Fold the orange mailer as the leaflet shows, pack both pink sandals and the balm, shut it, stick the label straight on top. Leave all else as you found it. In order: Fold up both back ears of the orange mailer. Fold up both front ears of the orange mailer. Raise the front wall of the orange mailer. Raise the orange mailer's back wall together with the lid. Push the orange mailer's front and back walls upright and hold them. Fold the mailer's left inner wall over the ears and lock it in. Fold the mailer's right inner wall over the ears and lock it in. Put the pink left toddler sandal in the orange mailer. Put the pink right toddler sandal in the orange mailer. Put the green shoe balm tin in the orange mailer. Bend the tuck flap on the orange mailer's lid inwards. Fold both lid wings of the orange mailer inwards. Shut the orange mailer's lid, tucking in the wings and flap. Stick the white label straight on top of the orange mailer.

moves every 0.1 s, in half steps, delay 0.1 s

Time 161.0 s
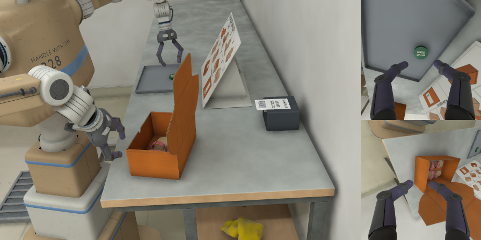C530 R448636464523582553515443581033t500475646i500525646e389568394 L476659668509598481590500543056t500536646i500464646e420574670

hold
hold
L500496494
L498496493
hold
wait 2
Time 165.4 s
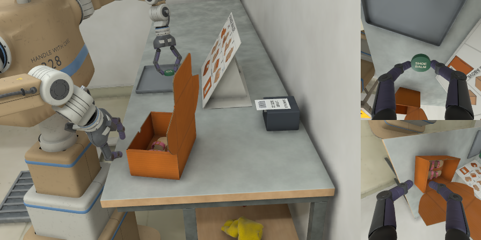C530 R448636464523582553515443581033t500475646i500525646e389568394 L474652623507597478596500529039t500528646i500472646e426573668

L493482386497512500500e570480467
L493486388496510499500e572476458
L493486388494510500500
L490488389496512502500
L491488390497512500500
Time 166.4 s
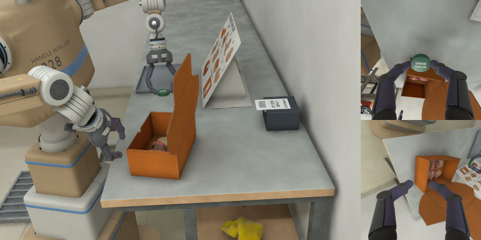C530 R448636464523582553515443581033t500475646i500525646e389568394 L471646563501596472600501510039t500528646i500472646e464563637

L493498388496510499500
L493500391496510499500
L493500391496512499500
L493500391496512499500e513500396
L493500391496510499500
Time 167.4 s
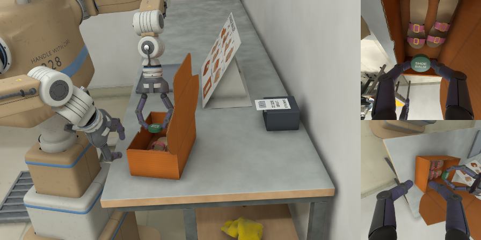C530 R448636463523582553515443581033t500475646i500525646e389568394 L468647503495594467599501489039t500528646i500472646e472565581

L497498436497506497500
L498498468
L500498492
hold
hold
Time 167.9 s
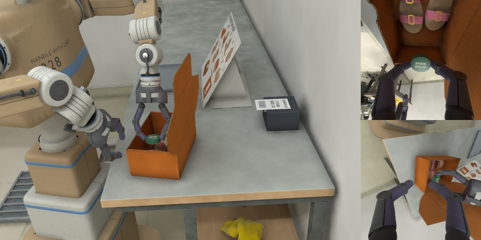C530 R448636464523582553514443581033t500475646i500525646e389568394 L467648491495594466599500485039t500528646i500472646e467566567

hold
hold
L497498506
L497498509
hold
hold
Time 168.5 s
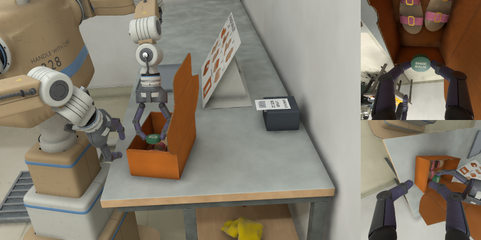C530 R448636463523582553515443581033t500475646i500525646e389568394 L467648492495594466599500485039t500528646i500472646e467566568

hold
L503516503
L507538501
L509560503
L507574504
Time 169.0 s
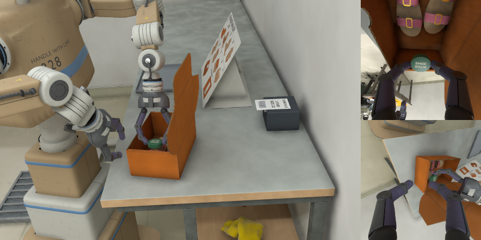C530 R448636463523582553515443581033t500475646i500525646e389568394 L469653492495594466599500485039t500528646i500472646e467569567

L503582503
L500580503
L499558504
L499532504
L497514503
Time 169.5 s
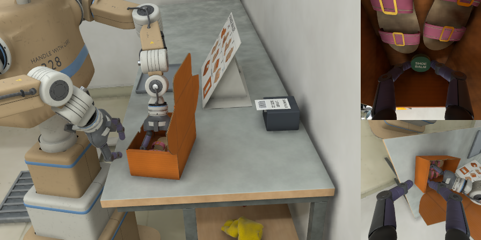C530 R448636463523582553515443581033t500475646i500525646e389568394 L470673492495594466599500485039t500528646i500472646e465582565

L499508501
hold
L497500503
hold
hold
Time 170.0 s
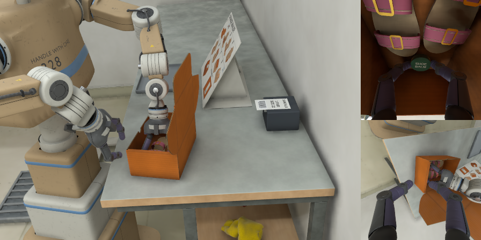C530 R448636463523582553515443581033t500475646i500525646e389568394 L470675492495594466599500485039t500528646i500472646e464584564

Lt500491498i500513497
Lt500497499i500504499
Lt500501500i500499500
Lt500503500i500497500
Lt500505500i500495500
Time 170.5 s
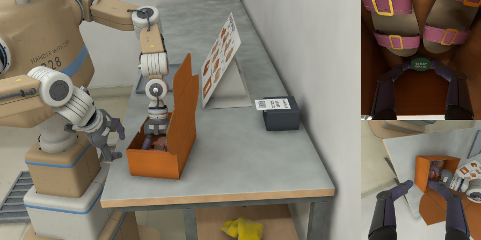C530 R448636463523582553515443581033t500475646i500525646e389568394 L470675492495594466599500485042t500530646i500471646e465584564

Lt500508500i500491500
Li500491500
Lt500503500i500491500
L497492503i500494501
L496472502e503478494
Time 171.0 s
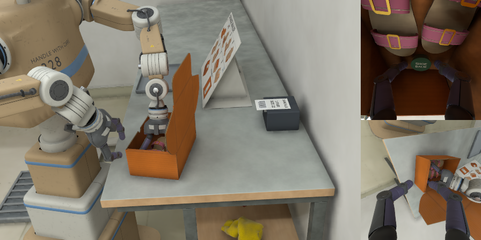C530 R448636463523582553515443581033t500475646i500525646e389568394 L470675492495594466599500485058t500537646i500462646e465584564

L494450503i500500501
L494440503i500503500
L494436506i500504500
L493428504
L490416505
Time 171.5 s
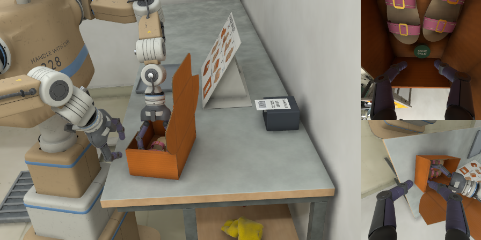C530 R448636463523582553515443581033t500475646i500525646e389568394 L469662492495594466599500485058t500537646i500462647e467576566

L490410505
L490416505
L493446504
L496480504
hold
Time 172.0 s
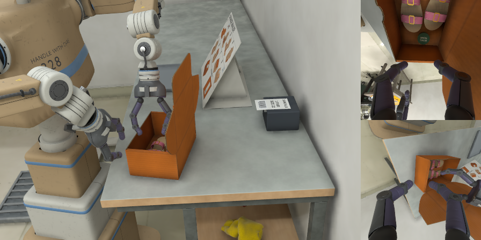C530 R448636463523582553514443581033t500475646i500525646e389568394 L467643493495594466599500485057t500537646i500463647e467564569

L499498501
R500494503501502501500 L499496504500500503500t500494500i500506500
R507482501509506505500 L501488520499490507500t500497500i500505499
R517468500519510512500 L502480538498476514500t500486497i500521495
R528454499529516519500e504490501 L503472558496464521500t500495500i500505500
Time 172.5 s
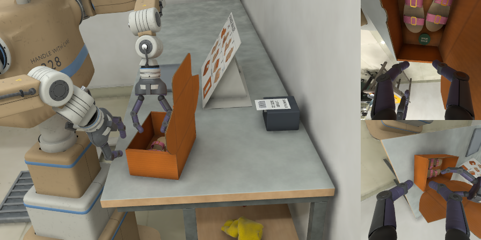C530 R449634463522580556519440578033t500475646i500525646e389568394 L467642495494594466600503491049t500533646i500468646e468564571

R537444499537520524500 L506466572496456527500t500496501i500503501
R541440497540522527500 L506462578497452530500t500497500i500505500
R540440496540522527500 L505462576498452531500t500483495i500525491e514504590
R538440498540522527500 L505462576498452531500t500494499i500508498e507500592
R535440498540522527500 L505462576497452533500t500504502i500492503
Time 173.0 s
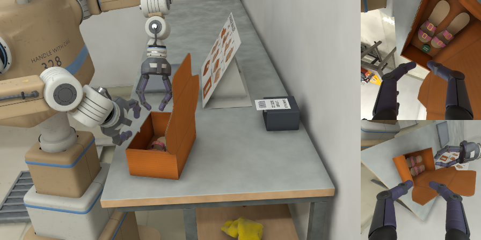C530 R460619462518561577547426548034t500475646i500525646e390567395 L469633513487590458591528531013t500518643i500488642e474565594

R538440498542522526500 L506462578497452533500i500485505
R541442500542522526500 L506462578497450533500
R550452509536520523500 L505464576497450530500
R560462518530518520500 L505464576497452530500
R557482527519512512500 L506462575497454533500
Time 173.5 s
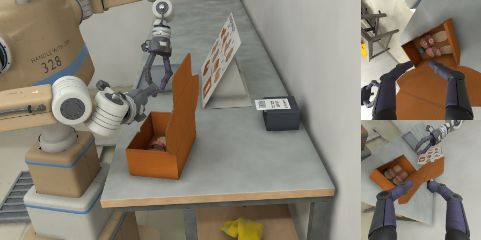C530 R472604463522535591570430510034t500475646i500525646e394572396 L471623533484584448556551565033t500525646i500476646e471567620

R545500529 L509464572495454534500
R523504519501502499500 L516464562491456536500
R506500508 L524464547488462539500
L533466534483466541500
L540470524479470543500
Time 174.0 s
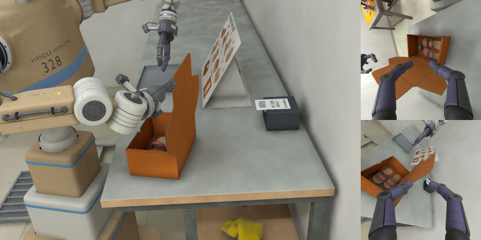C530 R481604468524531592573432503034t500475646i500525646e402575400 L476614549481573435507568573033t500525646i500475646e462569641

L544470520477472544500
R497498500 L544470517476472546500
L543470516474472545500
L546472513476472543500
L550476500477474542500
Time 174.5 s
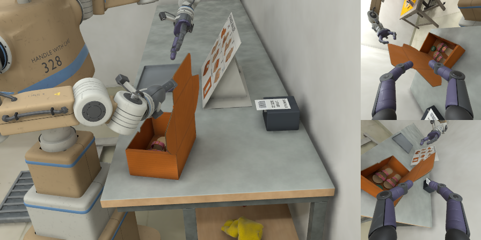C530 R481604467525531592573432503034t500475646i500525646e402575400 L488605553476547415459574553033t500525646i500475646e458575646

L552484483478476537500
L546496466486484523500
L531504458e527502462
L515504470e519496474
hold
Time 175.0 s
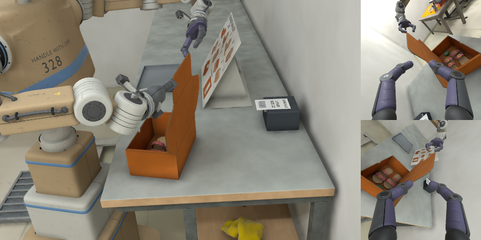C530 R481604467525531592573432503034t500475646i500525646e402575400 L500604547479531407437568537033t500525646i500475646e461580640

hold
hold
hold
hold
hold
L497498497
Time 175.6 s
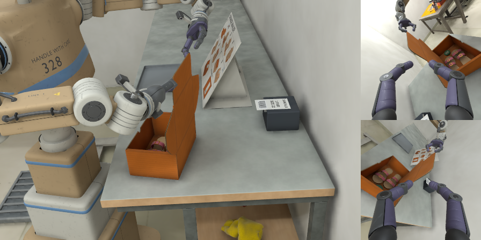C530 R481604467525531592573432503034t500475646i500525646e402575400 L500604546479531407437568537033t500525646i500475646e462580640

hold
L496496499
hold
hold
R502500510500500503500 L497502489500500503500
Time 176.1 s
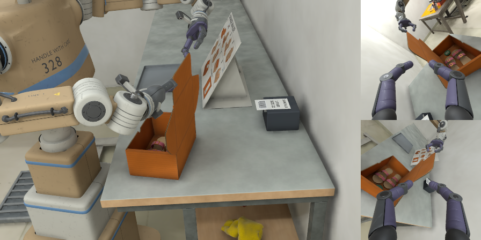C530 R481604467525531592573432503034t500475646i500525646e402575400 L500604546479531407437568537033t500525646i500475646e462580640

R506504520502502504500 L495506476500500506500
R508510529503502508500 L493508461502500510500
R509510537503502511500 L493510452503500511500
R512512539503504511500 L493512449503500511500
R514512541503504511500 L493512449503500511500
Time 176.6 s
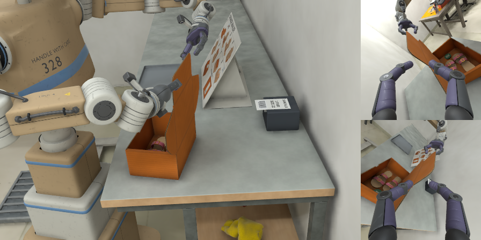C530 R483606474524531592578437501034t500475646i500525646e405577402 L499606537477531408432563538033t500525646i500475646e465582634

R512512539503504511500 L493512449503500511500
R509510537502502507500 L493510452502502507500
R506502525495494487500 L494504469495506487500
R502494510492488465500e510488507 L495496487489512465500
R496492504489484454500e503486503 L496492499487514452500
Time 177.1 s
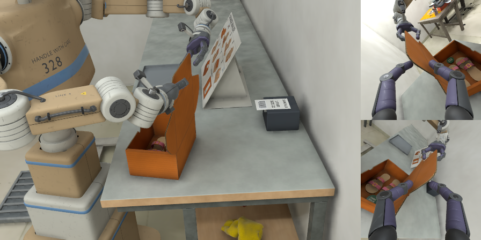C530 R487609482523531592577436502034t500475646i500525646e411580407 L498609526474531409434563540033t500525646i500475646e469584625

R494492503487484452500e501486501 L494490500486514451500
R489494506487488452500 L487494502487512452500
R480496506487492449500 L480494506487510449500
R469498506486494451500 L468498508489506451500
R461500510485496449500 L461500510487504449500
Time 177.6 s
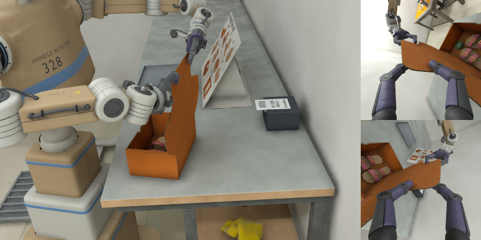C530 R484608484527531591541411518034t500475646i500525646e408578404 L496608526477531408474589537034t500526646i500475646e467583629

R459500511487498449500 L461500512486502451500
R462502511487498449500 L462502511486502451500e471510542
R471506508486498451500i500499500 L471506508486502451500i500499500e478504532
R476508508486498451500 L478508506487502449500e478510526
R480510506487498449500 L483510506487502449500e479516522
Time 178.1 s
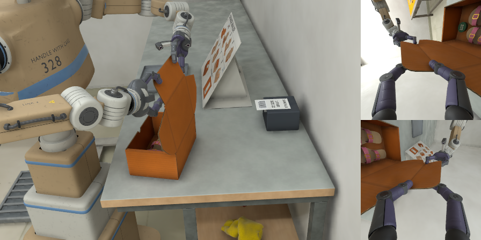C530 R476610486539528588497405531035t500474646i500526647e398579398 L487610528489528404518595525035t500526646i500475647e460586641

R483512506487498449500 L483510506487502449500t500500499
R485514505485500449500 L485512505487502449500
R485514505485500449500i500498500 L486514503486500448500i500501500
R487516505485498449500 L487516505487500449500
R489516503485498449500e493520502 L489516503489502448500t500497500i500505499
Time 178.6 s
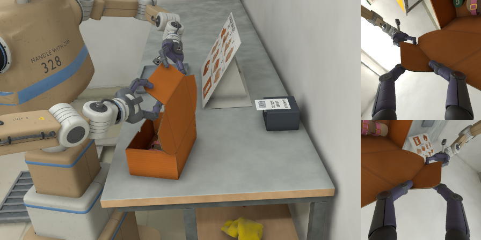C530 R472613487549519585456421543035t500474646i500526647e392584396 L484613529500519402559579515035t500526645i500474647e454590646

R492518503485500449500e497518503 L490516502489502448500t500493499i500512497
R494518503485500449500i500497500 L492518503489500448500t500492498i500514496
R494520503482498450500 L493518502492502448500t500491498i500514496
R496518502479498452500 L496516502494502448500t500495499i500509498
R497516500478498454500i500498499 L497516500496502446500t500497499i500505499
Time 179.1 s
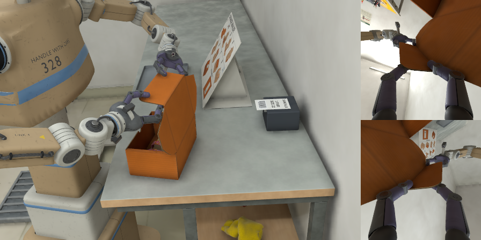C530 R471618487554508584426456551034t500474646i500525647e390589397 L482618530504509400589545508025t500522645i500480645e451596648

R500518500475496454500 L499518499499504446500t500499500i500502500
R501518499472496454500 L501518499500504448500t500500499i500499500
R504516498473498455500t500499500 L504516498501504449500t500501500
R504512498476498464500 L503514500503502456500i500497500e508498491
R503506500485498478500i500501500 L503506500502502472500t500501500
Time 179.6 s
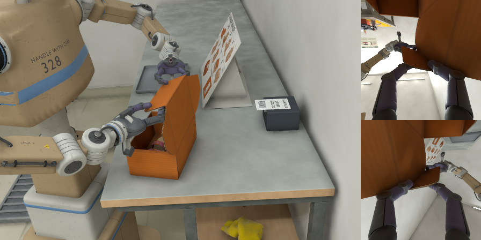C530 R472623487555505584416501555032t500474646i500523646e391593398 L483623530505505400600500505027t500524645i500480645e451599646

R500494500504500507500 L500494500500500506500i500498501
R500482500524502536500 L500482500498498542500i500498501
R501476499531504552500i500501501 L500476500499498559500
R501478499531504552500i500501501e503488497 L503478500500496561500
R503478497530504553500i500501501 L506478500500496561500i500499500
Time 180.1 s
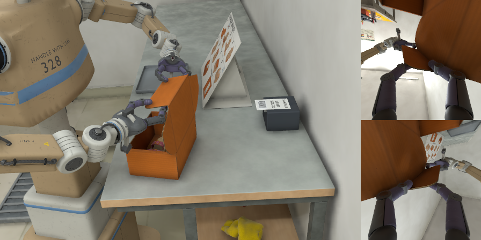C530 R472620487555506584419476554034t500474646i500525647e391592398 L484620529505506400597524506031t500525645i500477646e451598646

R506480497528504554500t500501500i500501500 L507480501503496561500
R507480496527504556500 L506480503504496562500t500501500i500498500
R506480494526502557500 L507482504504496562500t500501501
R504482493526504557500 L509482503504496562500
R504482490526504557500i500499500 L509482505506496561500
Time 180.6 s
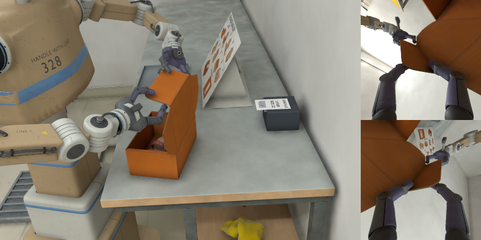C530 R474616485553513584447428544035t500475646i500526647e391588397 L486616530504512401568572512034t500525646i500474646e452595647

R499480480524504556500 L510480518507496559500e507474504
R496478466524504556500 L512478531509496561500
R487476447523504557500 L517474552509496561500
R484478433515502551500e477462486 L519478565511500552500
R493490441492488523500e501460496 L524492556520512516500
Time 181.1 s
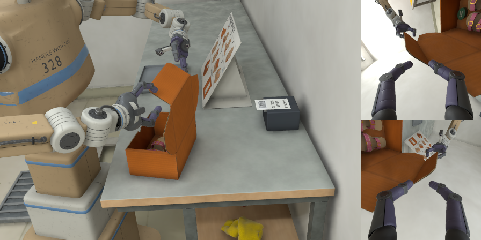C530 R473611476548521586493404527034t500475646i500525647e388583395 L490611538498520402520596520034t500525646i500474646e452589649

R507506452467472494500 L529506539525526480500
R513514463457464479500 L529512525526534461500
R513516469455464474500 L527514520526536455500
R511514471454466473500 L523514519526536453500
R511514471453464472500 L523514519527536451500
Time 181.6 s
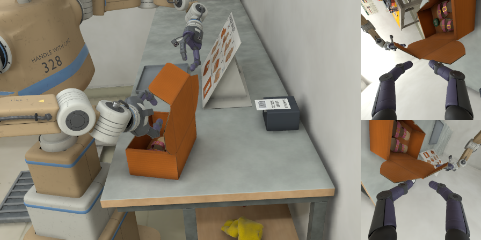C530 R475615464529544585475417551034t500475646i500525647e394573396 L498615548483543412547583532034t500525646i500474646e459578644

R509514473454466473500 L522514518527536454500
R511514474455466474500 L522514518526534455500
R509512479463472478500 L517512517522528463500
R505508483471480484500 L513508512518520473500
R500504492484488491500 L506504506509512484500
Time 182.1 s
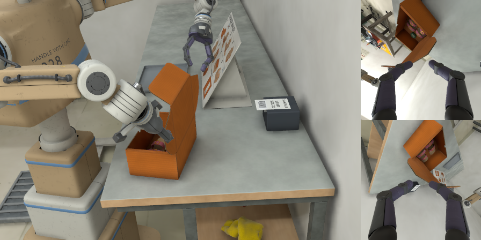C530 R478620457519568571443449564034t500475646i500525647e405560403 L504619553481568429582551527034t500525646i500474646e466564632

R499498499494496497500
L496498499501500499500
hold
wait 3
R497498503
R496498504
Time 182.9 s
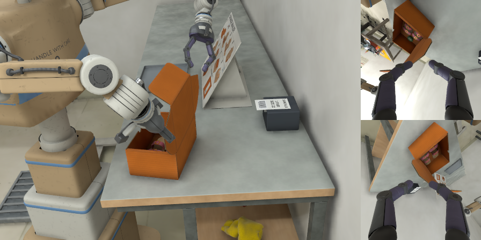C530 R478620456518571568440453565034t500475646i500525647e407557404 L505620553482571432585547526034t500525646i500474646e467562630

hold
hold
hold
R499506510 L493506493
R501516520 L488516483
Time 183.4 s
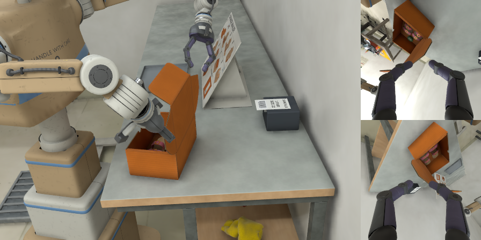C530 R478620456518571568440453565034t500475646i500525647e406557404 L504620553482571432585547526034t500525646i500474646e467562630

R502526532 L485526475
R502532538 L482532469500498500500
R503534541 L481534468
R502530538501502501500 L481530471500496503500
R501518525503514514500 L487516479503484514500
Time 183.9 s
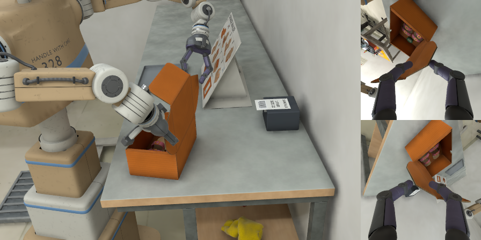C530 R480629465518571568440453565034t500475646i500525647e410562406 L501629546482571432584547526034t500525646i500474646e468567629

R499502513508528527500 L493502490506472525500
R497494506508534532500e506500503 L496494496508466532500
R496494504508536532500 L494492497508464532500e503504497
R492492506509540528500 L489494497508460529500e495508509
R486494506508544524500 L484496499505456524500e489516526
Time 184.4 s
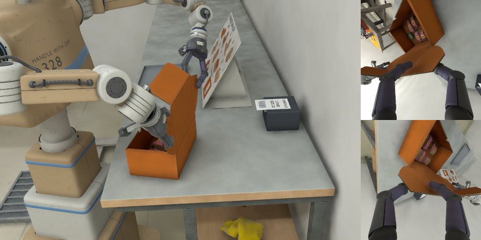C530 R480630468519571568472438573034t500475646i500525647e412564407 L500629543483571431560562550035t500526646i500474646e469570628

R479498508506546517500 L476498502502454518500e478520540
R475498512505548510500 L472498504500452511500
R475498515506550508500 L470498499500450508500t500500499
R476498516506550508500 L470498497499450510500i500501500
R479498519507548507500 L473498494496452510500
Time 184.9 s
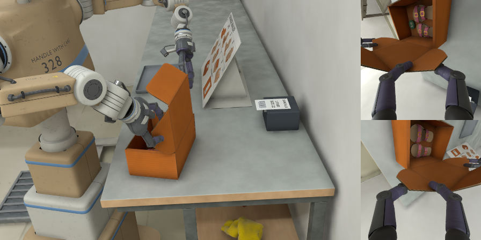C530 R475630471539571559514432572035t500474646i500525647e402568400 L494630543505571430524567570036t500527646i500474646e463575639

R481498520507550507500i500500499 L473498491496450510500
R484498523507550507500 L473500488497450511500t500498500
R485500524507550507500 L474500484497452509500
R489500526507550507500 L478500482497452509500t500498500
R492498526507550507500i500499500e559478539 L478498479496450510500t500498500e535486445
